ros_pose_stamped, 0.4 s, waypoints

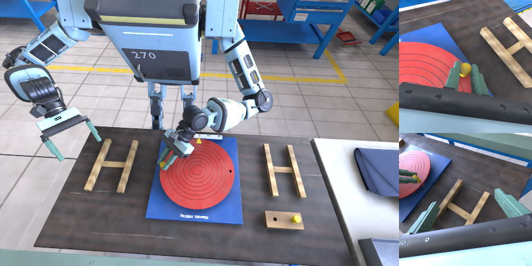R 498 -196 153, 57 51 -64, 66 -75 0, 110. L 498 69 66, 57 -52 -64, -68 -73 0, 20. Base. Camera 773 209 670, -57 -2 -82, -6 100 2
right_pose: {position: {x: 0.4978, y: -0.1965, z: 0.1531}, orientation: {x: -0.848, y: -0.322, z: -0.394, w: 0.151}}
right_gripper: {position: 0.1100}
left_pose: {position: {x: 0.4978, y: 0.0689, z: 0.0658}, orientation: {x: 0.842, y: -0.329, z: 0.398, w: 0.156}}
left_gripper: {position: 0.0203}
base: {forward: 0.0000, left: 0.0000, turn_left: 0.000}

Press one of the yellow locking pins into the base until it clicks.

right_pose: {position: {x: 0.4987, y: -0.1968, z: 0.1525}, orientation: {x: -0.848, y: -0.322, z: -0.393, w: 0.151}}
left_pose: {position: {x: 0.4986, y: 0.0693, z: 0.0503}, orientation: {x: 0.844, y: -0.329, z: 0.394, w: 0.154}}
left_gripper: {position: 0.0000}
base: {forward: -0.0001, left: 0.0000, turn_left: 0.000}
